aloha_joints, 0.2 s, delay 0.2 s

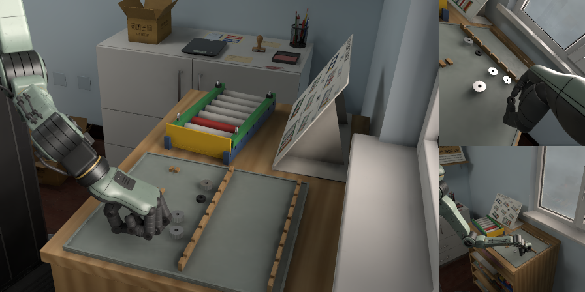R joints 28 19 78 33 -75 -58, 641 -160 32, 5 2 -100, 88 47 5, 8, tips 22 35 128, 24 73 131, 8 52 87, -14 48 77. Torso joints 758. Base. Camera 1153 -718 668, -45 74 -49, 84 54 4
[0.488, 0.329, 1.369, 0.581, -1.307, -1.021, 0.07, 0.022, 0.035, 0.128, 0.024, 0.073, 0.131, 0.008, 0.052, 0.087, -0.014, 0.048, 0.077, 0.758, 0.000, 0.000, 0.000]

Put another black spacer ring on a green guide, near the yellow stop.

[0.425, 0.304, 1.601, 0.535, -1.452, -0.857, 0.07, 0.022, 0.036, 0.128, 0.024, 0.073, 0.131, 0.008, 0.052, 0.087, -0.014, 0.048, 0.078, 0.758, 0.000, 0.000, 0.000]
